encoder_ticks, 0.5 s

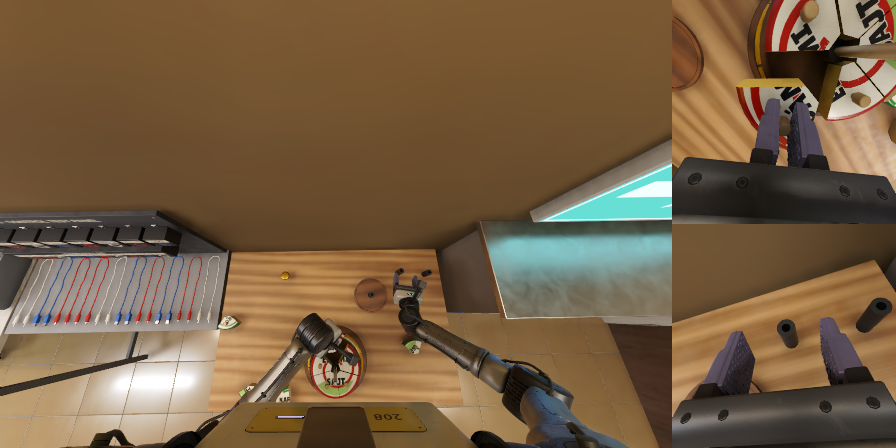R joints -3 35 -60 81 -63 -50 -60, 333 -275 972, 86 -12 -50, -14 -99 0, 64. L joints -22 9 -42 114 10 -92 89, 126 15 1072, -22 -22 -95, -73 69 0, 12. Torso joints 756. Base. Head 0 69. Camera 216 0 1879, 36 0 -93, 0 -100 0
2014,2452,1364,2969,1327,1484,1362,64,1798,2153,1575,3345,2165,998,3060,12,756,0,0,2048,2047,2830

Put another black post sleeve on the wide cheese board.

2014,2452,1364,2970,1327,1484,1361,64,1776,2157,1558,3346,2143,1027,3085,0,755,0,0,2048,2046,2830
